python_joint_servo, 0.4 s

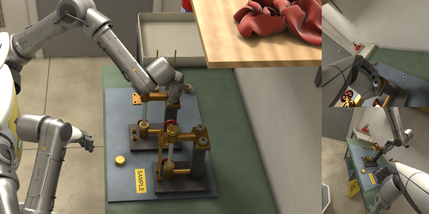R joints 44 89 14 132 -63 93 -153, 312 -261 297, 0 0 -100, 79 61 0, 104, tips 9 -10 133, 25 112 135, 7 113 135, -11 113 131. L joints 138 20 -126 81 120 -80 122, 683 15 252, 0 1 -100, -50 -86 -1, 20, tips 15 -30 134, 26 -66 135, 7 -66 135, -11 -43 67. Torso joints 628. Base. Camera 385 -1308 1472, 14 72 -68, 99 -14 5
right.servo_j([0.763, 1.558, 0.249, 2.296, -1.100, 1.617, -2.666])
right.gripper.move(0.104)
right.move_thumb(0.009, -0.010, 0.133)
right.move_index(0.025, 0.112, 0.135)
right.move_middle(0.007, 0.113, 0.135)
right.move_ring(-0.011, 0.113, 0.131)
left.servo_j([2.409, 0.348, -2.193, 1.410, 2.101, -1.391, 2.136])
left.gripper.move(0.020)
left.move_thumb(0.015, -0.030, 0.134)
left.move_index(0.026, -0.066, 0.135)
left.move_middle(0.007, -0.066, 0.135)
left.move_ring(-0.011, -0.043, 0.067)
torso.move(0.628)
base.move(0.000, 0.000, 0.000)

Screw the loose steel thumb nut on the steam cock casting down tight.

right.servo_j([0.768, 1.562, 0.244, 2.293, -1.098, 1.616, -2.668])
left.servo_j([2.420, 0.611, -2.161, 1.755, 1.733, -0.937, 1.712])
left.gripper.move(0.005)
left.move_thumb(0.016, -0.045, 0.130)
left.move_index(0.025, -0.059, 0.133)
left.move_middle(0.006, -0.060, 0.132)
left.move_ring(-0.011, -0.044, 0.063)
torso.move(0.627)
